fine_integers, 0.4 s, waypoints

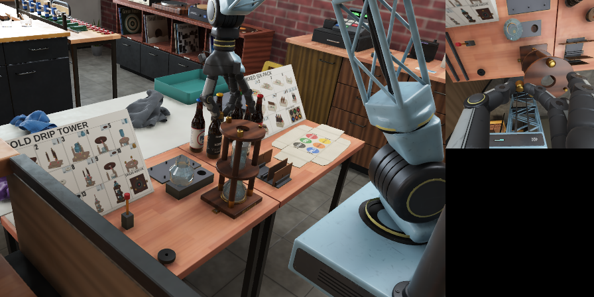R 608 0 347, -8 1 -100, -11 -99 0, 13, tips 0 -19 175, 30 100 175, 0 17 178, -30 99 175. Base. Camera -95 791 772, 58 -67 -46, -72 -69 10
60801,2,34700,-31249,1751,1310,1275,0,-1912,17500,3034,10001,17464,0,1693,17750,-3034,9940,17489,0,0,0

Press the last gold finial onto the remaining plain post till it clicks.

57055,-9106,35700,-31403,-894,1301,0,0,-165,16758,3034,9967,17482,0,-1025,16433,-3034,9922,17500,-99,-1,-1
